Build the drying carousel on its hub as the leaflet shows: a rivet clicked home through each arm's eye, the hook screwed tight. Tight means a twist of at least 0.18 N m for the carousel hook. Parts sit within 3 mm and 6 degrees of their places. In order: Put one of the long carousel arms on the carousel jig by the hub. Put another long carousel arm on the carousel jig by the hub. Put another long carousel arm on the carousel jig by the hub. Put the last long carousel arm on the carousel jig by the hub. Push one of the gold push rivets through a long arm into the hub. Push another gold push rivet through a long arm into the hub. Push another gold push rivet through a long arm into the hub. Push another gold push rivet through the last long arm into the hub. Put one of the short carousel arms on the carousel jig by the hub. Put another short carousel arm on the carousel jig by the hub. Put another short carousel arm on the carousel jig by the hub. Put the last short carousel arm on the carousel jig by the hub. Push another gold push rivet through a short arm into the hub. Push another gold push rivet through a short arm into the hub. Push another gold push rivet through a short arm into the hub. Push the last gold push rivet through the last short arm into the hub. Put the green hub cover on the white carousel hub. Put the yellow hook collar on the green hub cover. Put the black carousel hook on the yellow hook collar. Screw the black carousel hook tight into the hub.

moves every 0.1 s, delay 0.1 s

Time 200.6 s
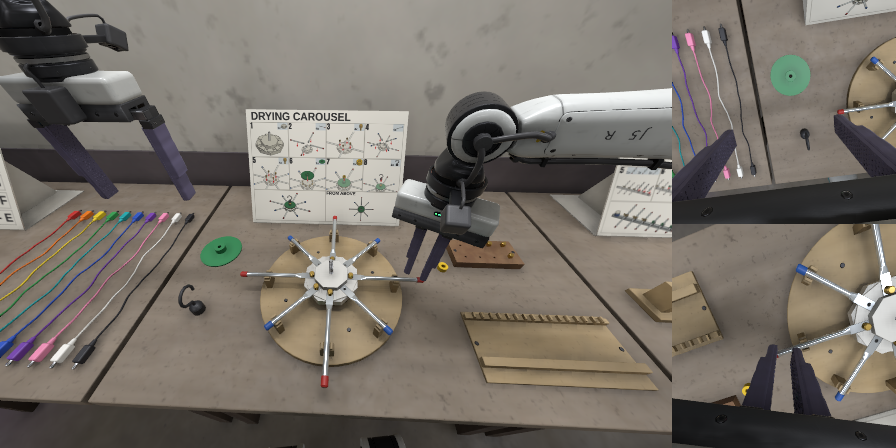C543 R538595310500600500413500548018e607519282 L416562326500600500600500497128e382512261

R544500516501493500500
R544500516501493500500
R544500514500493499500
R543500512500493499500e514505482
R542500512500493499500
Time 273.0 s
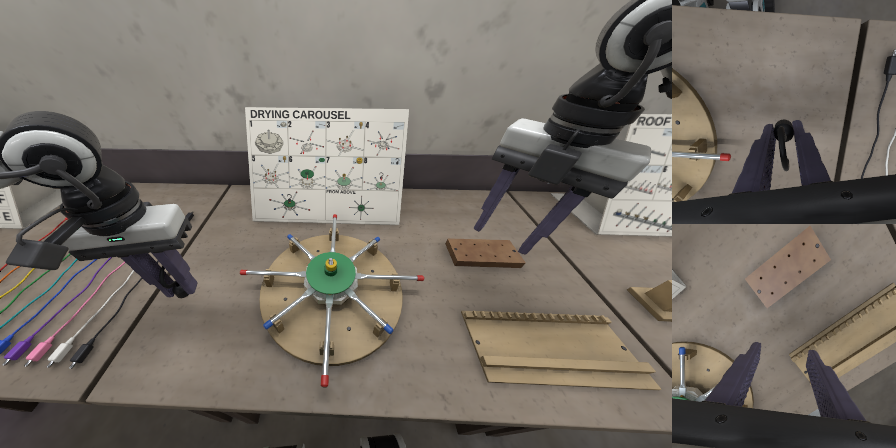C543 R567575314500600500569500427060e622526266 L427595301500600501402501479024e372518250

L520475505499483500500
L529483506500483501500
L535490506500483500500
L539494507500483500500
L540497507500482499500
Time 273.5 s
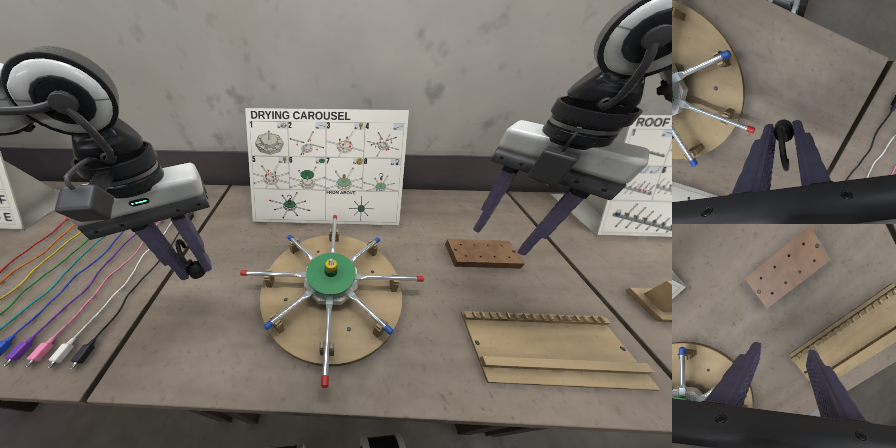C543 R567576314500600500569500427060e622526266 L440584304500600500414500449024e381509258

L540498508500482499500e531485520
L539498508500483499500
L539499507501483500500
L538501506501483500500
L536500506500483499500
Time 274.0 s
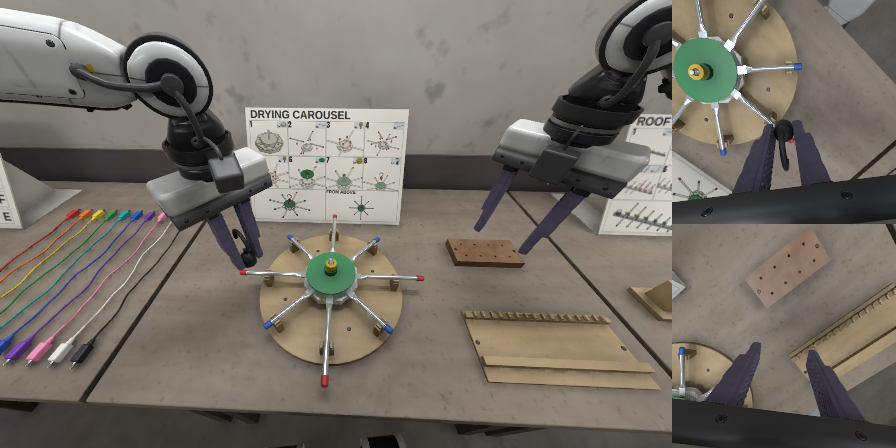C543 R567575314500600500569500427060e622526266 L461582308500600500436499423024e398501270

L534498505500483499500
L533498505501483500500
L532498505501483500500
L530499504500483499500
L529500504500483499500
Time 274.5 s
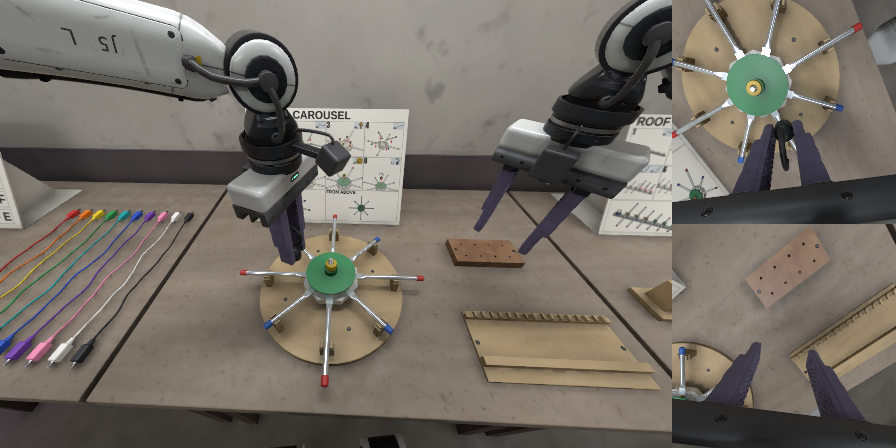C543 R567575314500600500569500427060e622526267 L480582311499600500464500407024e415498276

L526501504500483500500
L523503504500483500500
L517506504501483499500
L510509503501484499500
L504507501500490500500
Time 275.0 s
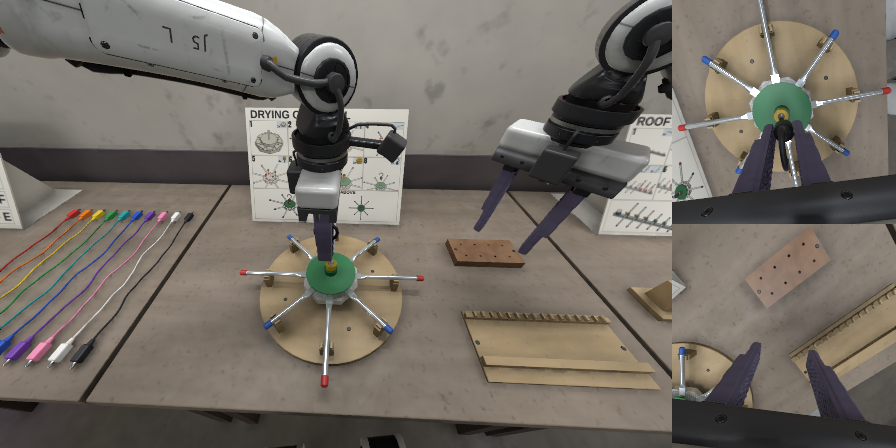C543 R567575314500600500569500427060e622526266 L493583314500600500496500400024e429497279

L501505499
L500503499
L500502500
hold
hold
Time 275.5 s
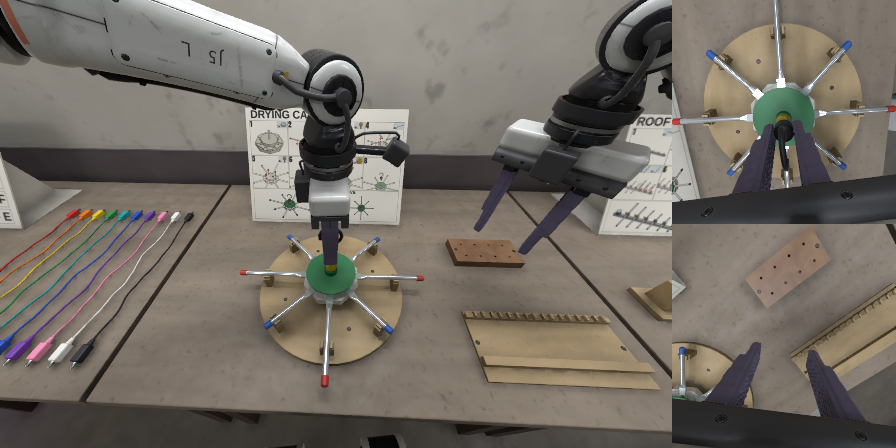C543 R567575314500600500569500427060e622526266 L494586314500600500505500400024e430497280

hold
L500501500
L500502500
L500503501
L500503501
L500503501
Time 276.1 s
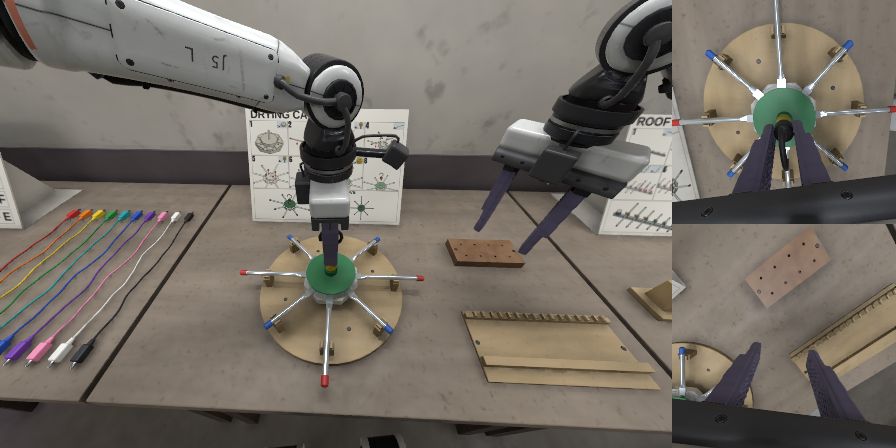C543 R567575314500600500569500427060e622526266 L494587314500600500505500400024e431498280

L500503501
L500503501
L500503500
L500503500
L500504500
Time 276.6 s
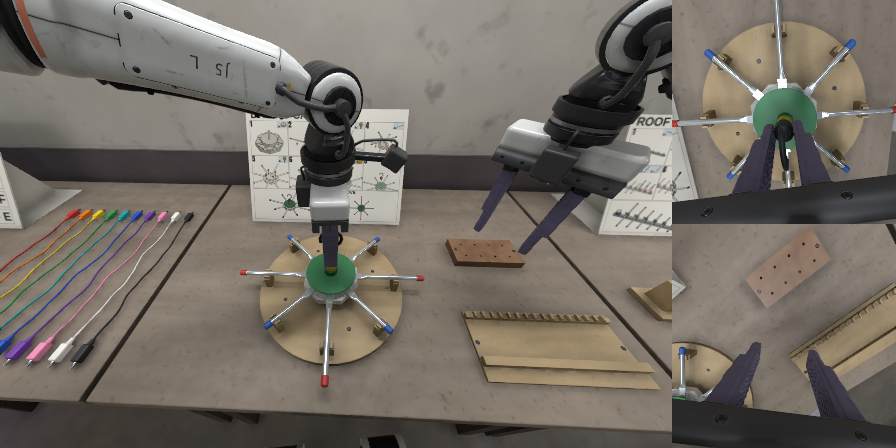C543 R567575314500600500569500427060e622526267 L494588314500600500505500400024e431499281

L500504500
L500503501
L500500500
hold
hold
hold
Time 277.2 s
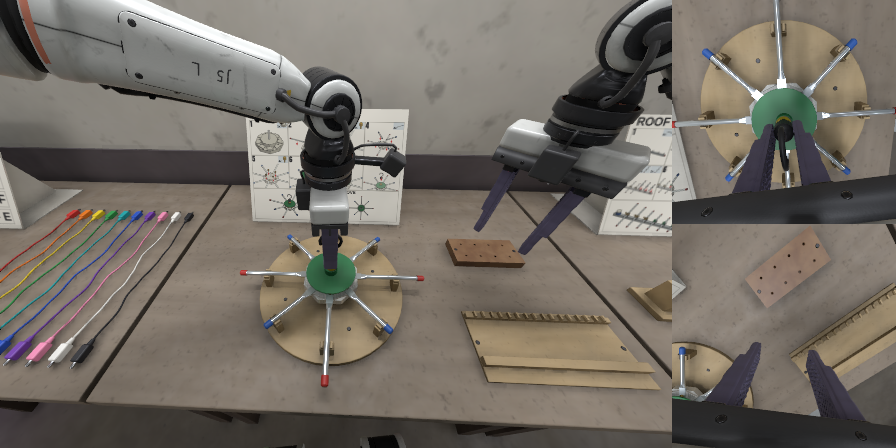C543 R567575314500600500569500427060e622526266 L494590314500600500505500400024e431499281

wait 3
L501500501500512500500
L501501501500531500500
L500502501500542500500
L500502501500545499500
L500502500500546499500
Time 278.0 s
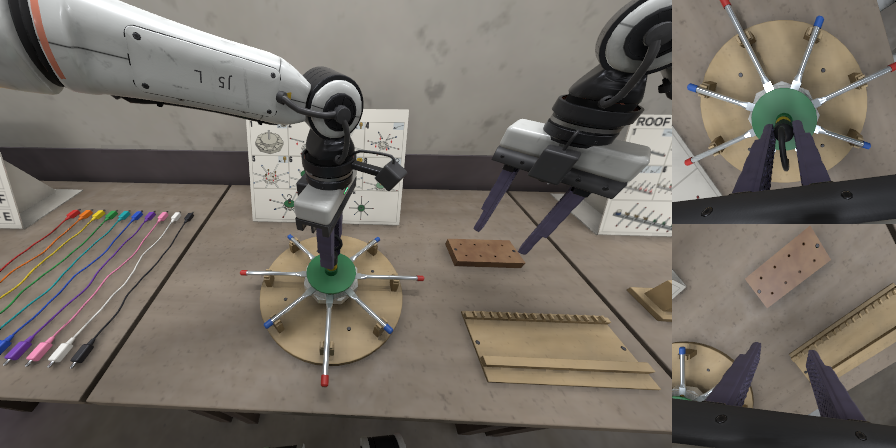C543 R567575314500600500569500427060e622526267 L494590314500600500459500409024e429502283

L500502500500547500500
L500502500500547500500
L500502500500546500500
L500502500500546500500
L500502500500546500500
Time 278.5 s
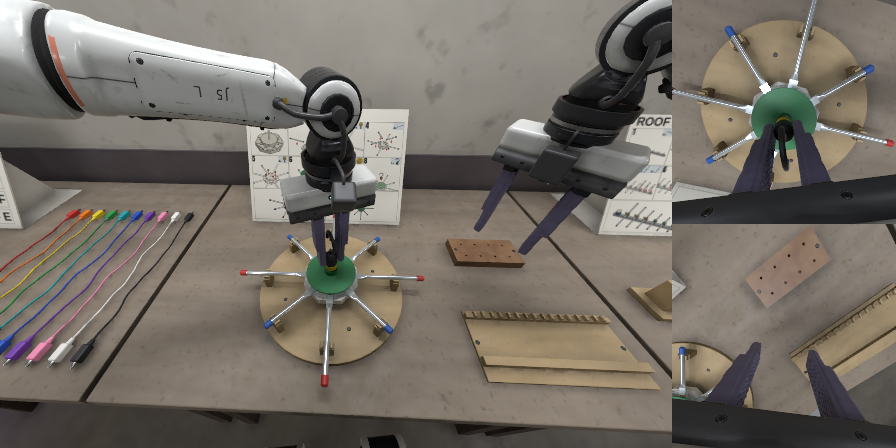C543 R567575314500600500569500427060e622526266 L495590314500600500404500473024e426509286

L500502500500547500500
L499501500500547500500
L499502500500546500500
L499502500500546500500
L499502500500546500500
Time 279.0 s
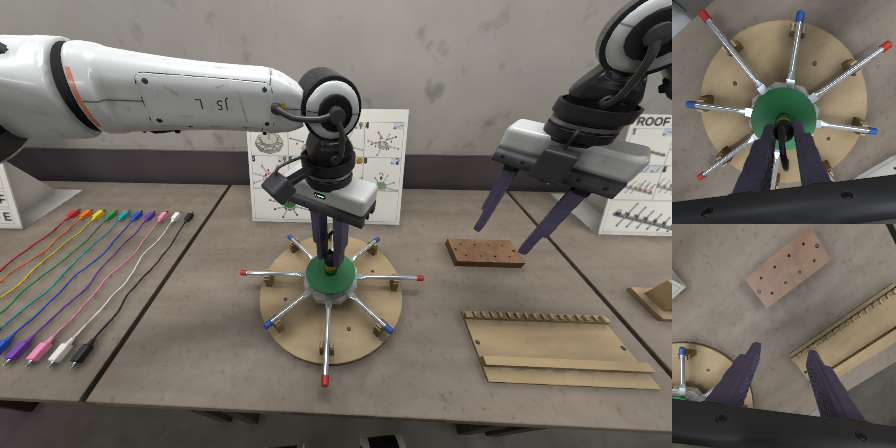C543 R567575314500600500569500427060e622526267 L495590314500600500418500557024e424515288

L499502500500546500500
L499502500500546500500
L499502501500546500500
L499501501500546500500
L499502501500546500500
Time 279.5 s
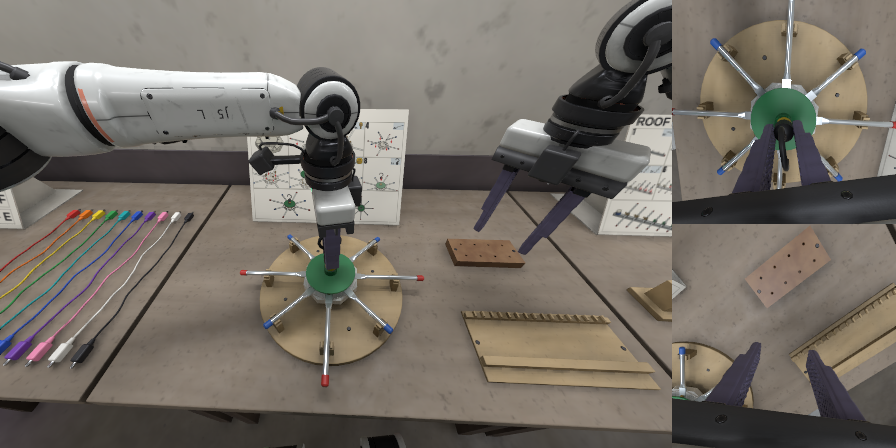C543 R567575314500600500569500427060e622526267 L494590313500600500491500600024e423520290

L499502501501546500500
L499502501501546500500
L499501501500546501500
L499502501500546501500
L499502501501546500500
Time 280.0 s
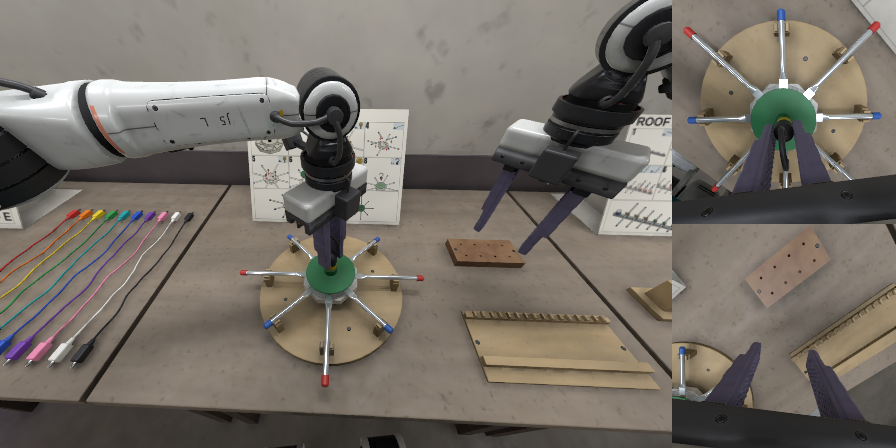C543 R567575314500600500569500427060e622526266 L494590313500600499571500571024e423524291

L499502501501546500500
L500501502500546500500
L500502502500546500500
L500502501501546500500
L500501501501546500500
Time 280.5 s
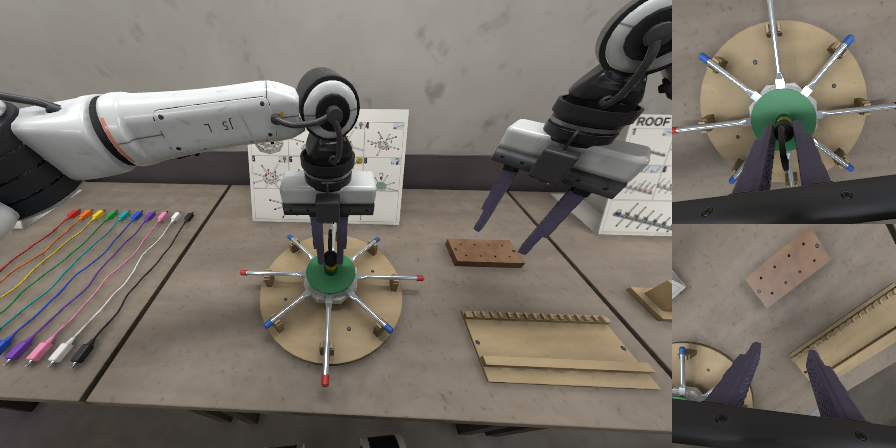C543 R567575314500600500569500427060e622526267 L494590314500600499600500491024e423528292

L500501502501546500500
L500502502501546500500
L500502501501534500500
L500502501501515500500
hold
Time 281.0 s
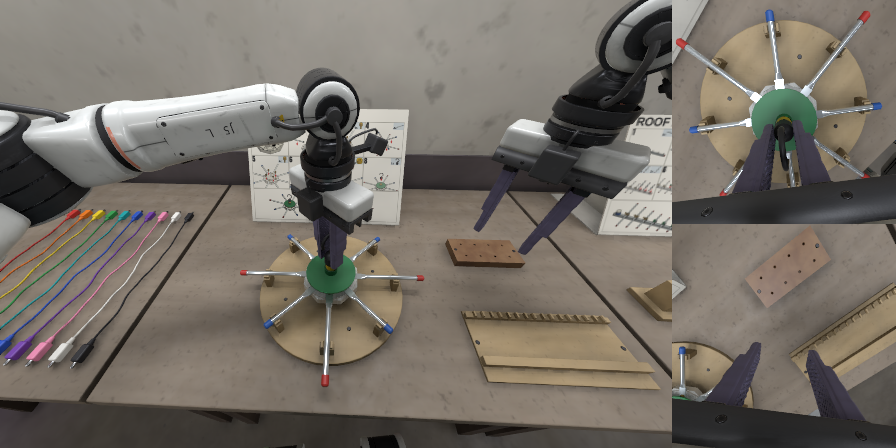C543 R567575314500600500569500427060e622526267 L494590314500600500568500427024e423530292

hold
L501501501500500500532
L501500501500499500500
L501500501501493500500
L501500501501484500500
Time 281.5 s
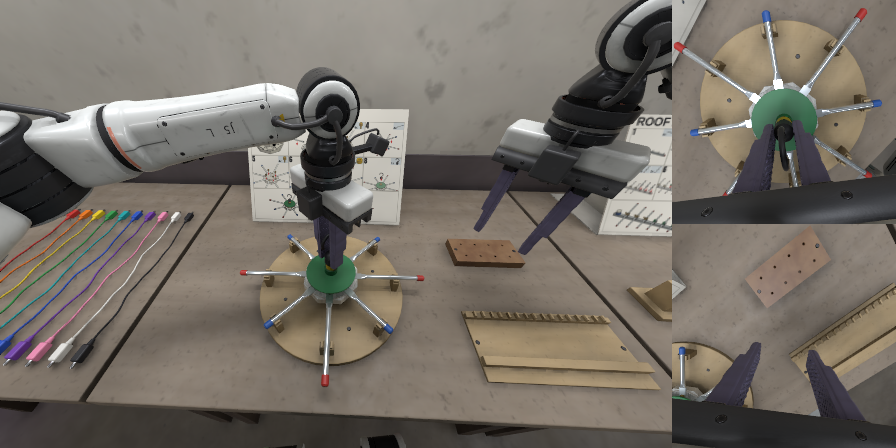C543 R567575314500600500569500427060e622526266 L494590314500600499568499427026e423531292

L500500500500470500500
L500500500500456500500
L499500500500450500500
L499500499500449500500
L499500499500449500500e499492498
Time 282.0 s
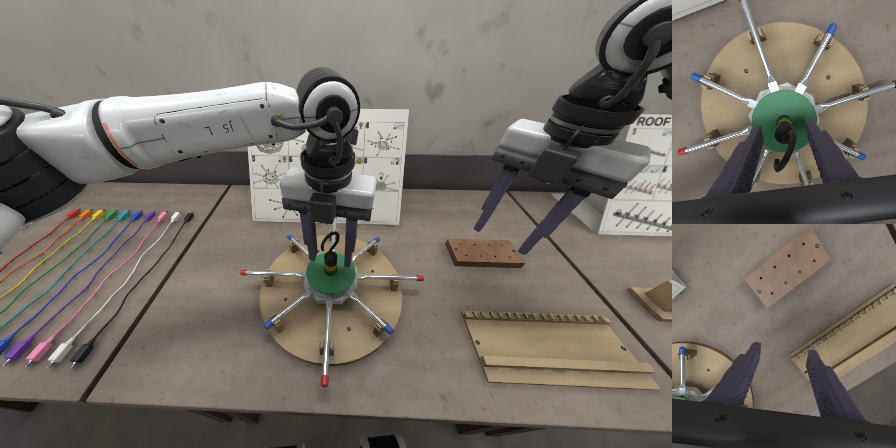C543 R567575314500600500569500427060e622526266 L493590314500600500599500489056e423529292

L500500499500450500500e499491498
L500500500500450500500
L500500501500449500500
L500500501500449500500
L500500500500449500500
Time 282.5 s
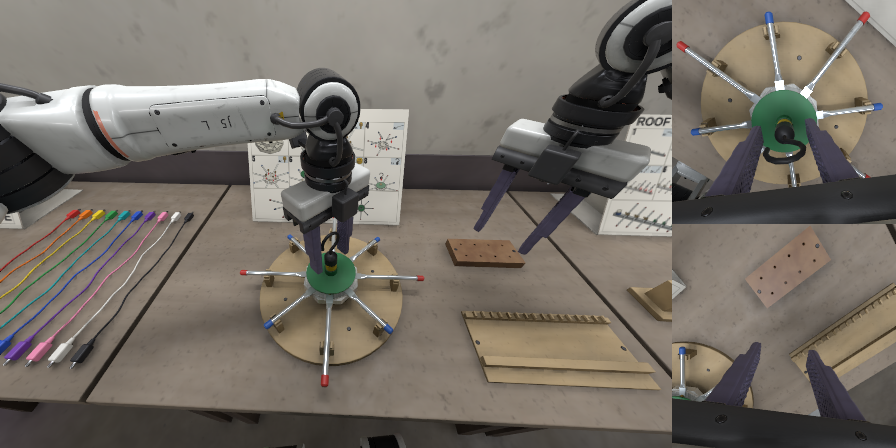C543 R567575314500600500569500427060e622526266 L494590313500600500566500575056e423525291

L500500500500449499500
L500500500500450499500
L500499500500450500500
L500499500500449500500e502489497
L500500500500449500500
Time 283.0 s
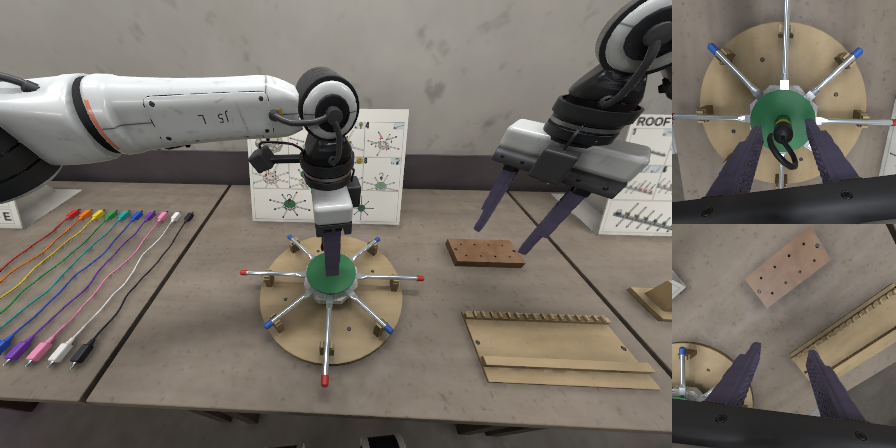C543 R567575314500600500569500427060e622526266 L494590313500600500476500597056e423522290

L500500500500449500500
L501500500500449500500
L501500501500450500500
L500500500500450500500
L500500500500449500500
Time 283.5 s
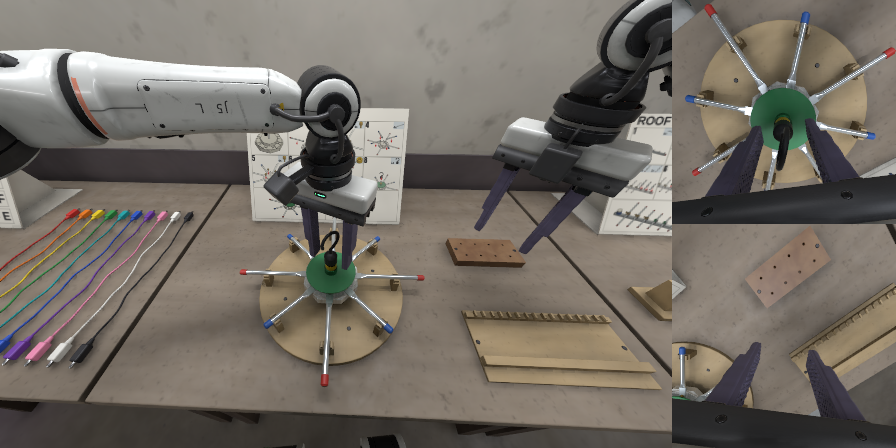C543 R567575314500600500569500427060e622526267 L495589314500600500407500535056e423517289

L500500500500449500500
L500500500500450500500e503488496
L500500499500450500500e504487496
L501500499500449500500e504488496
L500500500500449500500
